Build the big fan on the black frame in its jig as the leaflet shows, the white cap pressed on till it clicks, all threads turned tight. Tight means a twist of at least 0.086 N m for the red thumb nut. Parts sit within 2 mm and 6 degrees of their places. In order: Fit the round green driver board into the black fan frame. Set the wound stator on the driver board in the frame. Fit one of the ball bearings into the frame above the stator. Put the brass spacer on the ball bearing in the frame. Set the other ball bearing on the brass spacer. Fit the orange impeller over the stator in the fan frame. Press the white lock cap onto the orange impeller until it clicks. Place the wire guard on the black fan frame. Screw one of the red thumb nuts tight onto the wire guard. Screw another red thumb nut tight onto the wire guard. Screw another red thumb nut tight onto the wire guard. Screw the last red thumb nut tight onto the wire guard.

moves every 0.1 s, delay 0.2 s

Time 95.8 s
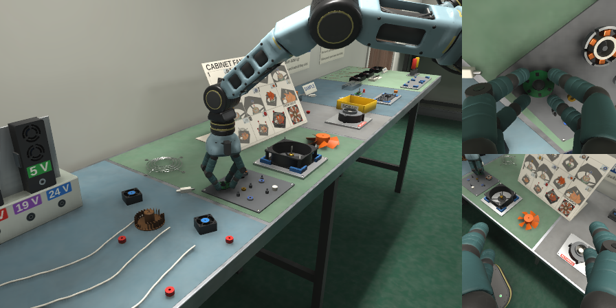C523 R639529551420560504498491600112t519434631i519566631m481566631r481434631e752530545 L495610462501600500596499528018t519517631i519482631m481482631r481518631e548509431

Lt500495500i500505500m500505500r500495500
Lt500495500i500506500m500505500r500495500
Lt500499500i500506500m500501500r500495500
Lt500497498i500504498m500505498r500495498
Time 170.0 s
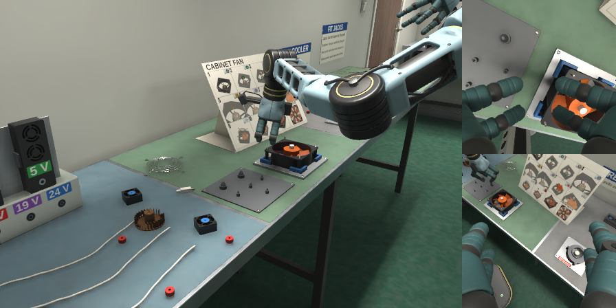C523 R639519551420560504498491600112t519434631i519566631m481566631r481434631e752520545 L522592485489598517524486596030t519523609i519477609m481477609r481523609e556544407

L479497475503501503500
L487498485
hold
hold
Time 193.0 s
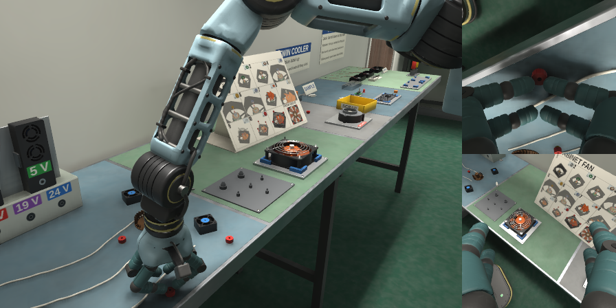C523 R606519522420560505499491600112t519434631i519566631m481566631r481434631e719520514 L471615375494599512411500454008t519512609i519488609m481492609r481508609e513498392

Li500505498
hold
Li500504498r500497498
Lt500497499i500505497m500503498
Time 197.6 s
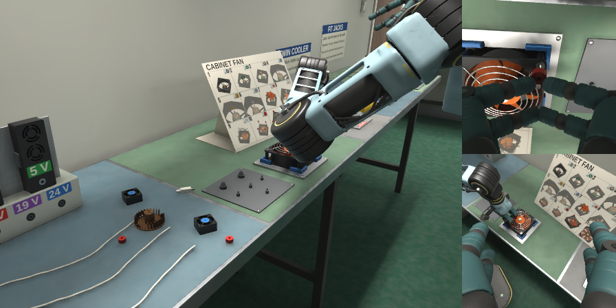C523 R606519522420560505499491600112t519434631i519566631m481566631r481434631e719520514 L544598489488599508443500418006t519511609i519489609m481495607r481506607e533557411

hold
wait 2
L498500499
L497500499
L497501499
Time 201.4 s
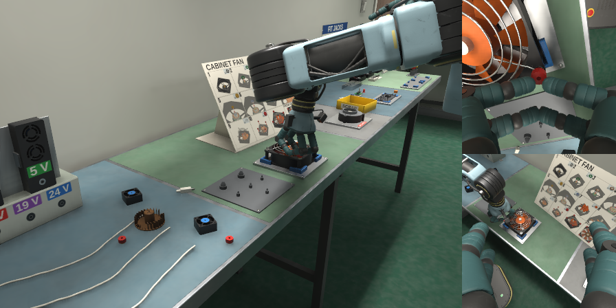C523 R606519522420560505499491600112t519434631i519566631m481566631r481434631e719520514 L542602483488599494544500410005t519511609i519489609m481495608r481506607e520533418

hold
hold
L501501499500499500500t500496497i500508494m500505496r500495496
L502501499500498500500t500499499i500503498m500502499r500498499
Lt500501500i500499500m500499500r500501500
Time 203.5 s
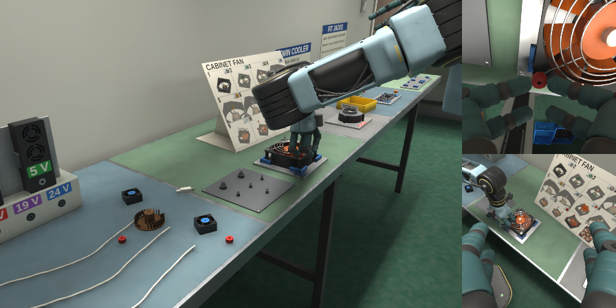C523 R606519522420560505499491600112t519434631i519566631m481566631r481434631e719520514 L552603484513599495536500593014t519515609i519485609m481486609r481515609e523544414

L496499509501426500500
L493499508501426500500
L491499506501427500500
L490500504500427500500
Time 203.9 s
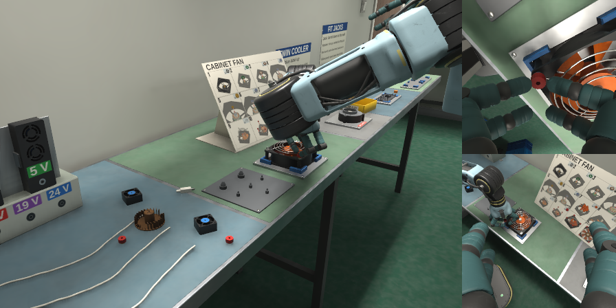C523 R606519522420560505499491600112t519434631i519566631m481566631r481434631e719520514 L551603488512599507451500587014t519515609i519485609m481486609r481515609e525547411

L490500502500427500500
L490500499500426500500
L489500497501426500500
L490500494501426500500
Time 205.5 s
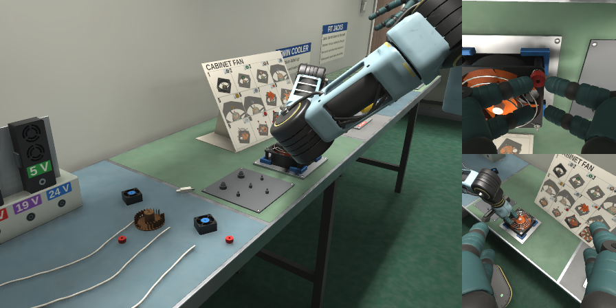C523 R607519522420560505499491600112t519434631i519566631m481566631r481434631e719520514 L543603489488599508440500420008t519512610i519488609m481489609r481512609e532557410

L501500499500502500500m500505500r500495500
L503500502500523500500t500498499i500502499m500501499r500499499
L506500505500547500500t500497498i500505498m500502497r500498497
L508500505500565500500
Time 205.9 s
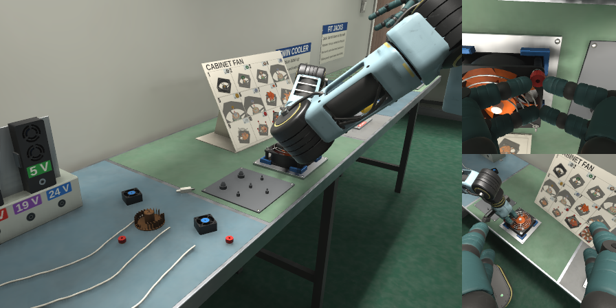C523 R606519522420560505499491600112t519434631i519566631m481566631r481434631e719520514 L543603489488599508441499419009t519511609i519486609m481494609r481507609e533557410

L510500504500572500500t500497498m500503497r500497497
L511500502500574500500i500504498m500503498r500497498
L512500499500574499500m500504498r500496498
L511500496500574499500t500496498i500505497m500504497r500496497
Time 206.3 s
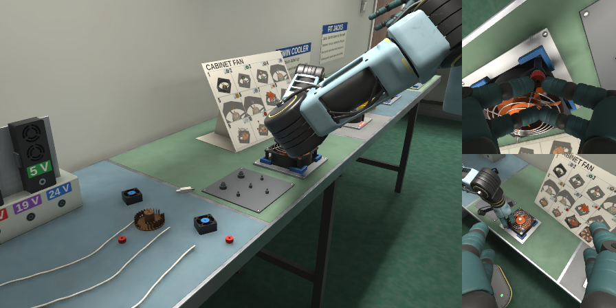C523 R607519522420560505499491600112t519434631i519566631m481566631r481434631e719520514 L546603491495599513404499472006t519510608i519488608m481494608r481507608e529553410

L511500494500574500500
L509500492500574500500t500495497i500506496m500505496r500495496
L507500490500574500500
L505500488500574500500i500508495m500506496r500494496
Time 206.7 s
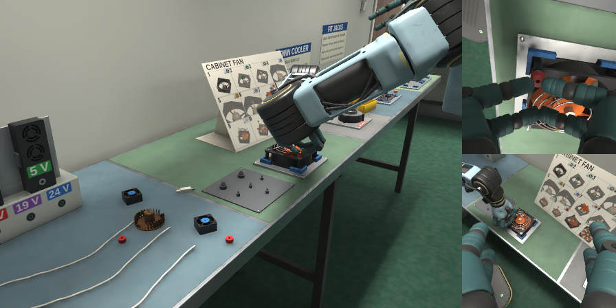C523 R606519522420560505499491600112t519434631i519566631m481566631r481434631e719520514 L550603490508599511418500557006t519510608i519488608m481494608r481506608e525549410

L503500487500574500500
L500500487500575500500t500494496i500509494m500507495r500493495
L497500487500575499500
L495500488500574499500
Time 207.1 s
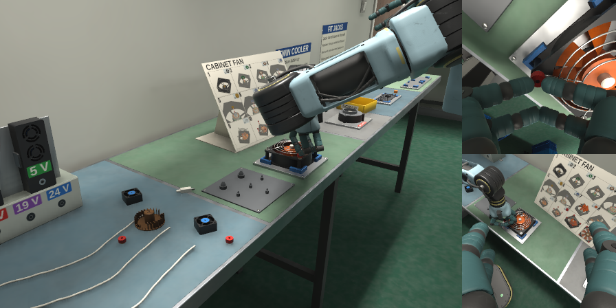C523 R607519522420560505499491600112t519434631i519566631m481566631r481434631e719520514 L552603487513599501492500600006t519510608i519488608m481495607r481506607e523545412

L492500490499574500500
L490500492500574500500
L489500493500574500500
L488500496500574500500
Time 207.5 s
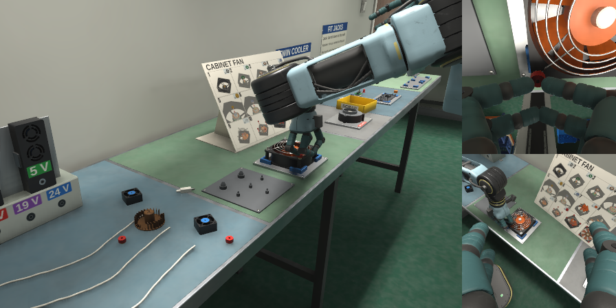C523 R607519522420560505499491600112t519434631i519566631m481566631r481434631e719520514 L552603483510599491565500576006t519510608i519488608m481495607r481506607e522541415

L488500498499574500500
L488500501499574500500
L489500504500574500500
L490500506500574500500
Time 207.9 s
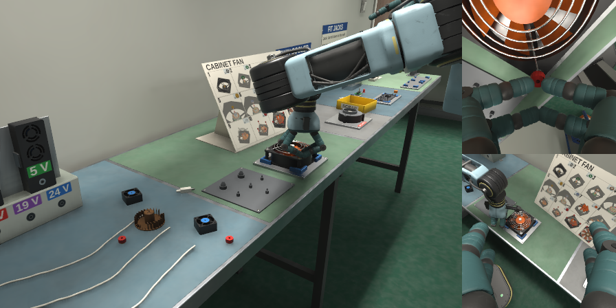C523 R607519522420560505499491600112t519434631i519566631m481566631r481434631e719520514 L547603481498599487599500486006t519510608i519488608m481495607r481506607e521537418

L492500508500574500500
L494500510500574501500
L496500510500570500500
L498500507500550500500
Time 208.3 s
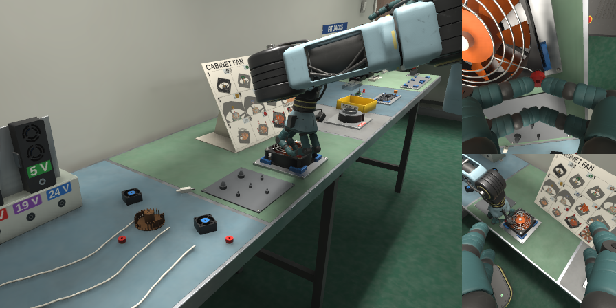C523 R607519522420560505499491600112t519434631i519566631m481566631r481434631e719520514 L543603483488599493552500414006t519510608i519488608m481495607r481506607e520533418

hold
hold
hold
hold
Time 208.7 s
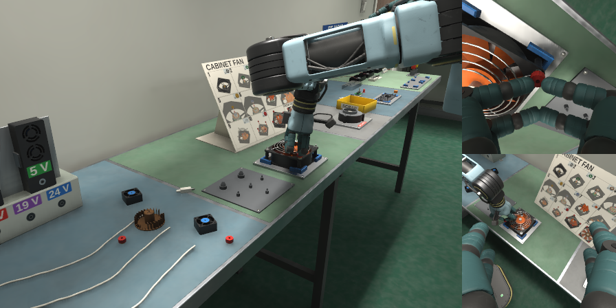C523 R607519522420560505499491600112t519434631i519566631m481566631r481434631e719520514 L543603486486599501491500400006t519510608i519488608m481495607r481506607e519530418

Lt500495497i500507495m500505496r500495496
L499500499500498500500t500498499i500502499m500502499r500498499
Lt500501500i500499500m500499500r500501500
L499500498500494500500t500504500i500497500m500497500r500503500
L500500495500474500500t500505500i500495500m500496500r500504500
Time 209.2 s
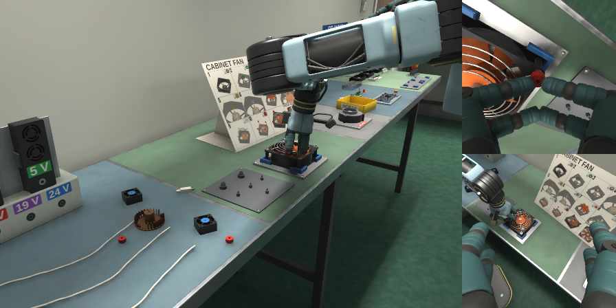C523 R607519522420560505499491600112t519434631i519566631m481566631r481434631e719520514 L543603486486599502489500401006t519510609i519488608m481494608r481506608e519530418

L502500491500451500500i500497500m500494500r500506500
L504500489500435500500i500500501m500494500
L506500489500428500500m500495501r500504501
L508500491500427500500
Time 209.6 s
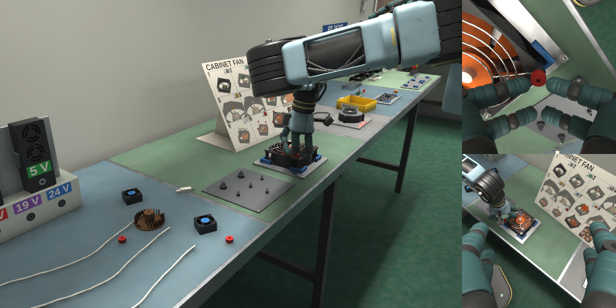C523 R606519522420560505499491600112t519434631i519566631m481566631r481434631e719520514 L543603485487599497525500403014t519515609i519484608m481489608r481511608e519531418

L510500492500427500500m500498501r500502501
L510500494500427501500
L511499496500426501500e505515496
L511499499500426500500
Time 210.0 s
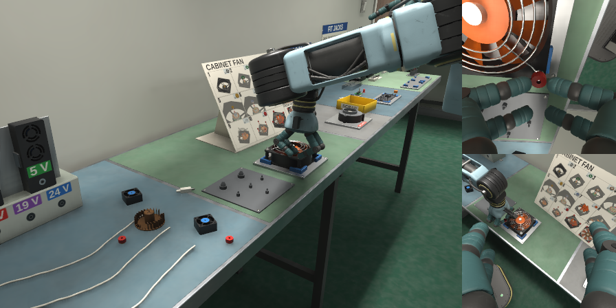C523 R606519522420560505499491600112t519434631i519566631m481566631r481434631e719520514 L546603482494599488590500457013t519515609i519485609m481486609r481514609e521535418

L511500501501427500500
L510500504500427500500
L509500506500427500500
L507500508500427500500
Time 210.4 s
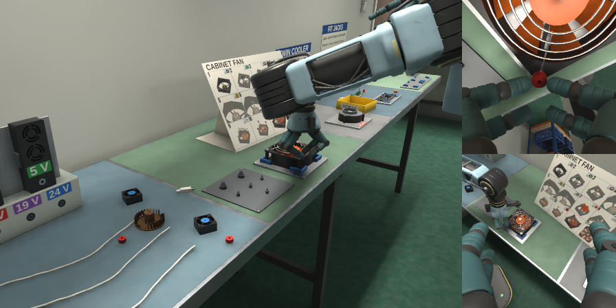C523 R606519522420560505499491600112t519434631i519566631m481566631r481434631e719519514 L550603482506599488591500542013t519515609i519485609m481485609r481515609e522540416

L505500509501427500500
L503500509501427500500
L500499510501426500500
L498499510500426500500
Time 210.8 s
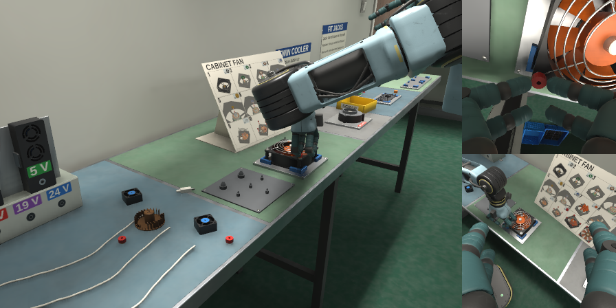C523 R606519522420560505499491600112t519434631i519566631m481566631r481434631e719520514 L552603485513599497525500597013t519515609i519485609m481485609r481515609e523543414

L496499509500427500500
L494500508500427500500
L492500506501427500500
L490500504501426500500
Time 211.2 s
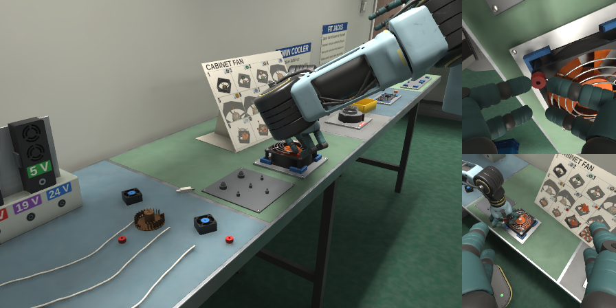C523 R606519522420560505499491600112t519434631i519566631m481566631r481434631e719520514 L551603489511599508441500581013t519515609i519485609m481485609r481515609e524547411

L489499502501426500500
L489499499501427500500
L489500497501427500500
L490500495500427500500
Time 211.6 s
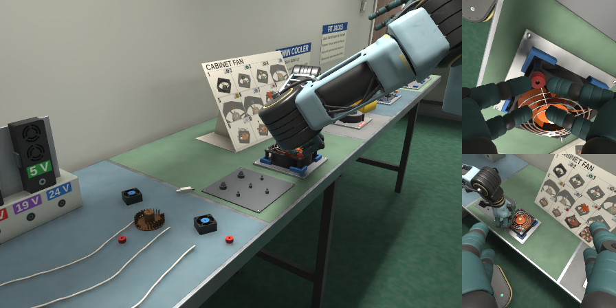C523 R606519522420560505499491600112t519434631i519566631m481566631r481434631e719520514 L547603491501599514400500506013t519515609i519485609m481485609r481515609e527551409

L491500493500430500500
L494500494500451500500
L498500496500474500500
hold
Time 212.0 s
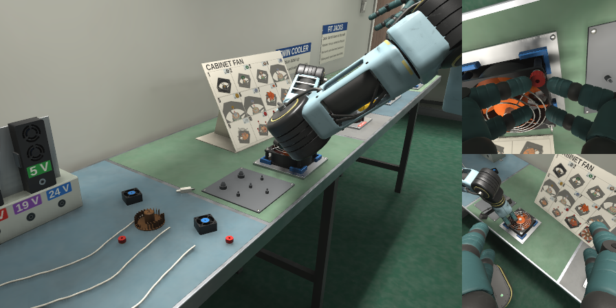C523 R606519522420560505499491600112t519434631i519566631m481566631r481434631e719520514 L544603489490599509430500429013t519515609i519485609m481485609r481515609e531556410

hold
hold
Lt500496500i500505499m500505500r500495500
L500499499501499500500i500505499
Lt500496501i500505500m500505500r500495500
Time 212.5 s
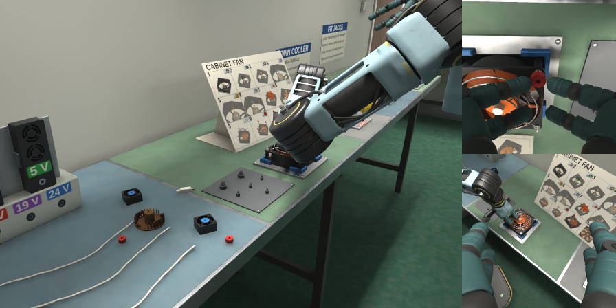C523 R606519522420560505499491600112t519434631i519566631m481566631r481434631e719520514 L543603489489599508440500420013t519515609i519485609m481485609r481515609e532557410

L499500498500498500500t500499500i500499500m500505500r500495500
L499501498500498500500t500501500m500505500r500495500
L500501499500502500500m500505500r500495500
L502500502500523500500t500499499i500502499m500501499r500499499
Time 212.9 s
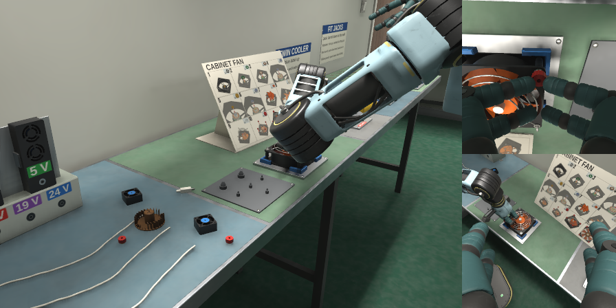C523 R607519522420560505499491600112t519434631i519566631m481566631r481434631e719520514 L543603489489599508441500419006t519511609i519489609m481491609r481509609e532557410

L505500504500548501500t500496498i500505498m500502497r500498497
L508500505500565501500
L510500503500572500500
L511500501500574500500i500505498m500503498r500497498
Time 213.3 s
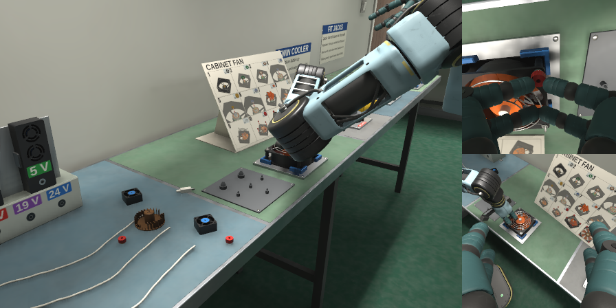C523 R606519522420560505499491600112t519434631i519566631m481566631r481434631e719520514 L544603490491599510425500434006t519511608i519489608m481493609r481507609e531556410

L512500499500574500500t500497498i500506497
L511500496500574500500t500496498m500504497r500496497
L510500494500574499500i500507496r500495497
L508500492500575499500t500495497m500505496
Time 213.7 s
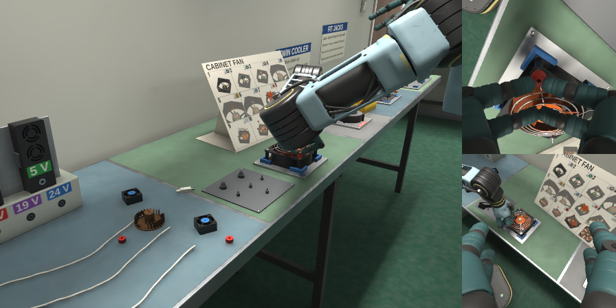C523 R607519522420560505499491600112t519434631i519566631m481566631r481434631e719520514 L548603491500599514400499505006t519510608i519489608m481494607r481506608e527551410

L507500490500575500500i500508495r500495496
L504500489500574500500t500494496i500509494m500506496r500494496
L502500488500574500500
L499500488500574500500
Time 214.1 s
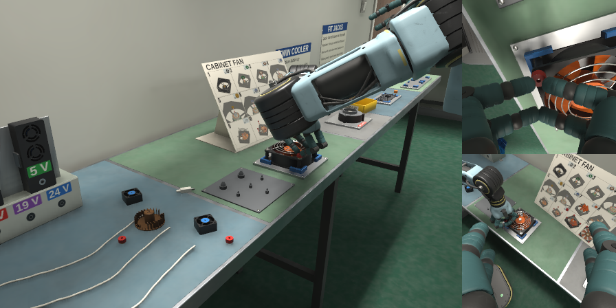C523 R607519522420560505499491600112t519434631i519566631m481566631r481434631e719520514 L552603489512599507450500587005t519510608i519489608m481494607r481506607e524546411

L497500488500575500500
L495500489499574500500
L492500490499574500500
L491500492499574500500
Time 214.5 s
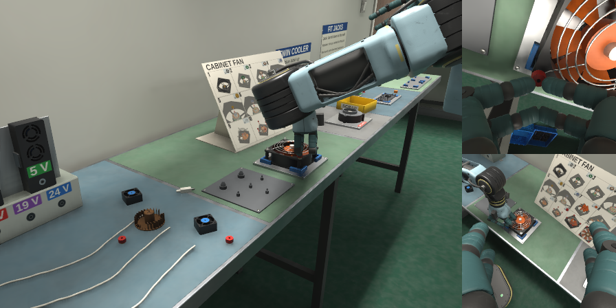C523 R607519522420560505499491600112t519434631i519566631m481566631r481434631e719520514 L552603484512599495536500593005t519510608i519489609m481494607r481506607e523542414

L489500494500575500500
L488500497500575500500
L488500499499575500500
L488500502499574500500
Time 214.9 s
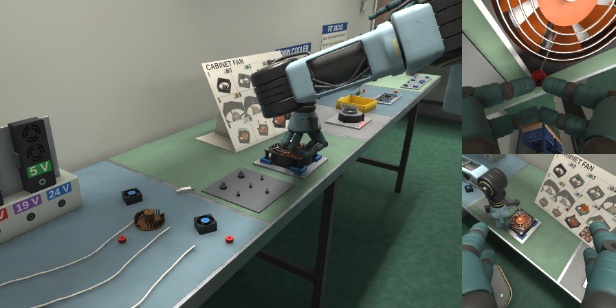C523 R606519522420560505499491600112t519434631i519566631m481566631r481434631e719520514 L549603481504599487595500531005t519510608i519489609m481494607r481506607e522539417

L489500504499574500500
L491500506500574500500
L492500508500574501500
L495500509500574501500
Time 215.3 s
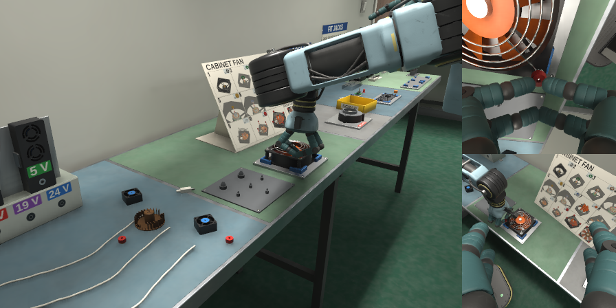C523 R606519522420560505499491600112t519434631i519566631m481566631r481434631e719520514 L545603482493599489584500445005t519510608i519489609m481494607r481506607e521534418

L497500509500570501500
L498500506499550500500
hold
L500500500500509500500i500510493m500507495r500493495
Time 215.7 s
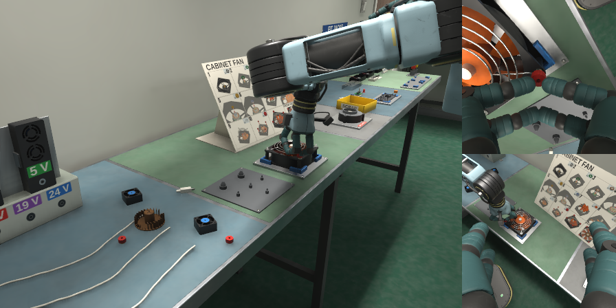C523 R606519522420560505499491600112t519434631i519566631m481566631r481434631e719520514 L543603485486599498521500402005t519510608i519489609m481494607r481506607e519531418

hold
hold
L500500499500499500500t500495497i500508495m500505496r500495496
L500500498500498500500t500498499i500503498m500502499r500498499
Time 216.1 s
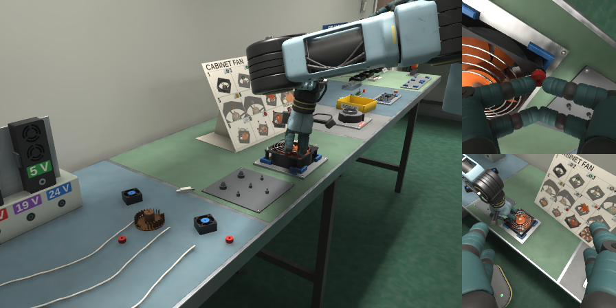C523 R607519522420560505499491600112t519434631i519566631m481566631r481434631e719520514 L543603487486599502488500401005t519510608i519489609m481494607r481505607e519530418

L500500498500498500500t500501500i500499500m500499500r500501500
L500500498500494500500t500504500i500497500m500497500r500503500
L501500495500474500500t500505500i500495500m500496500r500504500
L501500491500451500500t500503500
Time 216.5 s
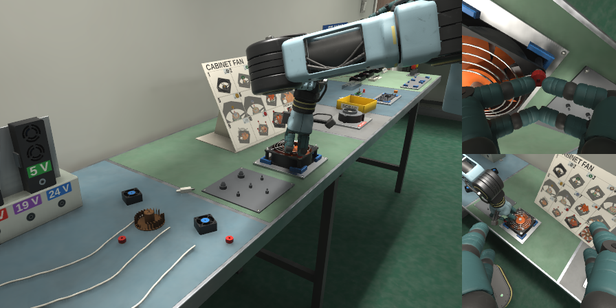C523 R606519522420560505499491600112t519434631i519566631m481566631r481434631e719519514 L543603486486599502489500401006t519510608i519488609m481494608r481506608e519530418

L503500489500435500500i500499500m500495500r500506500
L505500489500429500500m500495501r500505501
L508500491500427500500r500504501
L510500492500427500500e505515499
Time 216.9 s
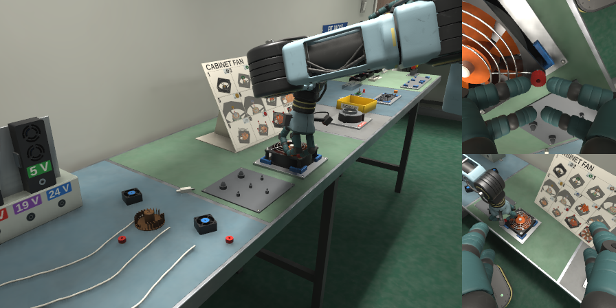C523 R606519522420560505499491600112t519434631i519566631m481566631r481434631e719520514 L543603484487599495535500406014t519514608i519484609m481489608r481511608e520532418

L511499494500427501500t500501501i500500501
L511500496500426501500m500499501
L511500499500426500500
L511500502500426500500
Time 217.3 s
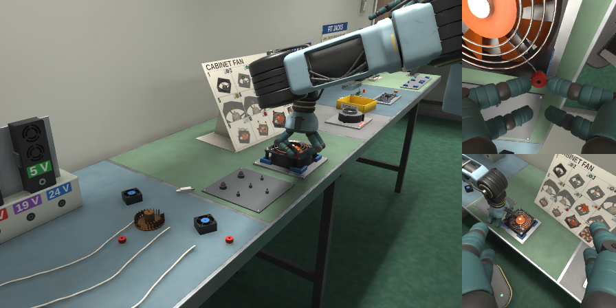C523 R606519522420560505499491600112t519434631i519566631m481566631r481434631e719520514 L546603481496599487594500467013t519515609i519485609m481486608r481514609e521536418

L510499504500427500500
L509499506500427500500
L507500508501427500500
L505500509501427500500
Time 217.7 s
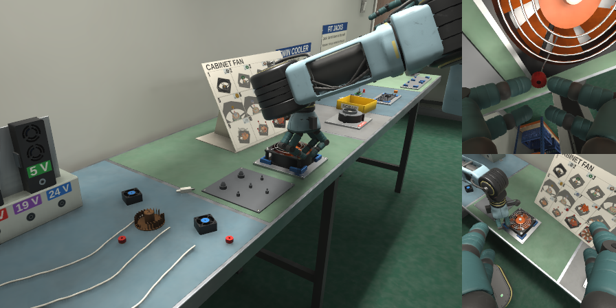C523 R606519522420560505499491600112t519434631i519566631m481566631r481434631e719520514 L550603482506599487590500543014t519515609i519485609m481485609r481514609e522540416

L502500510500427500500
L500500510500426500500
L498500510500426500500
L496499509501426500500
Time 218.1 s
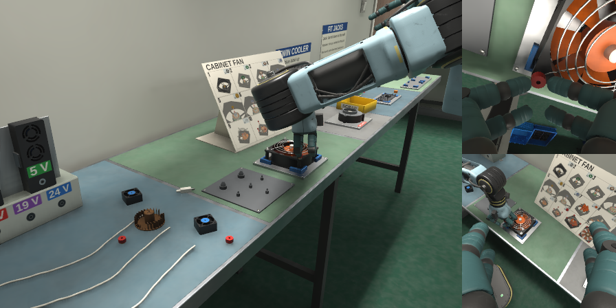C523 R606519522420560505499491600112t519434631i519566631m481566631r481434631e719520514 L552603486514599498514500599014t519515609i519485609m481485609r481514609e523544413

L494499508501427500500
L492499506501427500500
L490500504500427500500e510515496
L489500502500426500500
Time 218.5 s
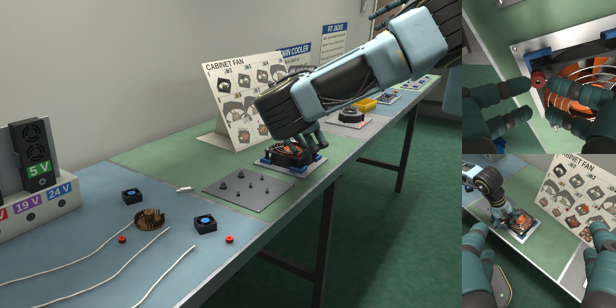C523 R606519522420560505499491600112t519434631i519566631m481566631r481434631e719520514 L551603490510599509432500574014t519515609i519485609m481485609r481514609e524547411

L489500499500426500500
L490500497501430500500
L493500497501451500500
hold
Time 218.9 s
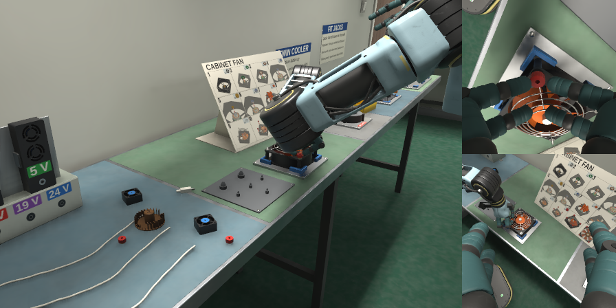C523 R606519522420560505499491600112t519434631i519566631m481566631r481434631e719520514 L547603491499599513400500494014t519515609i519485609m481485609r481514609e528552409

hold
L500499499
L500499499500500500500
Lt500495500i500505500m500505500r500495501
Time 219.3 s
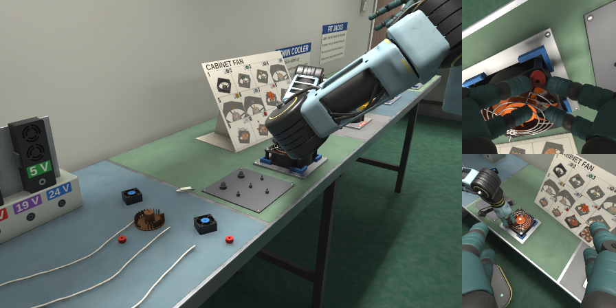C523 R606519522420560505499491600112t519434631i519566631m481566631r481434631e719520514 L545603490493599512412500453014t519515609i519485609m481485609r481514609e530555409

L500499499500499500500
Lt500495500i500501500m500505500r500495500
L500500498500498500500t500500499m500505500r500495500
L500500498500498500500m500505500r500495500
L500500499500498500500t500501500m500505500r500495500
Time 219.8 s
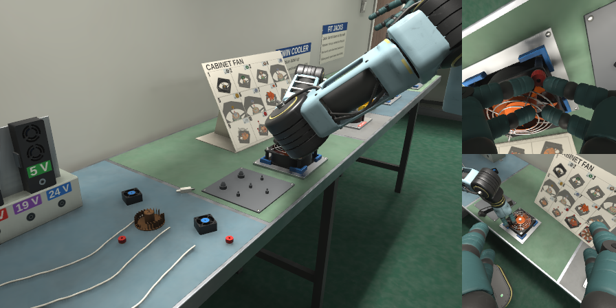C523 R607519522420560505499491600112t519434631i519566631m481566631r481434631e719520514 L545603490493599512412500452007t519511610i519487610m481490609r481510609e530555410

L501500499500502500500t500496498i500505497m500503497r500497497
L503500500500522500500
L507500501500546500500
L510500501500562500500i500505498m500503498r500497498
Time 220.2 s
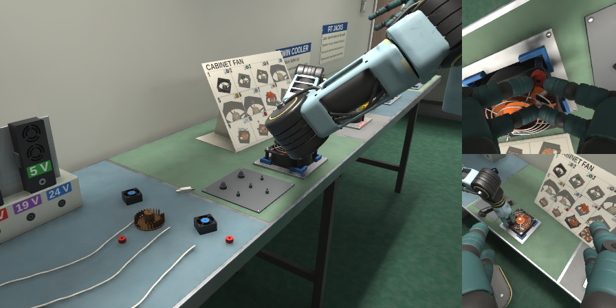C523 R606519522420560505499491600112t519434631i519566631m481566631r481434631e719520514 L545603490493599512413500451008t519512609i519487609m481493610r481506610e530555410

L511500499500569500500t500496498i500505497m500503497r500497497
L511500497500571500500i500506497m500504497r500496497
L510500495500571500500
L509500493500571500500t500495497i500507496m500505497r500495497
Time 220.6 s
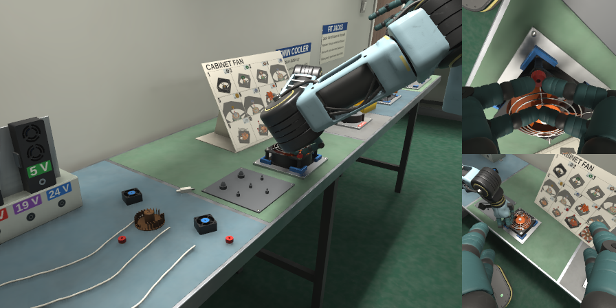C523 R606519522420560505499491600112t519434631i519566631m481566631r481434631e719520514 L548603491501599513401500512006t519510608i519488608m481494608r481506608e527551410

L507500491500571500500
L505500489500571500500i500509495m500506496r500494496
L503500488500571499500t500494496i500509494r500494495
L501500488500571499500i500510494m500507495r500493495
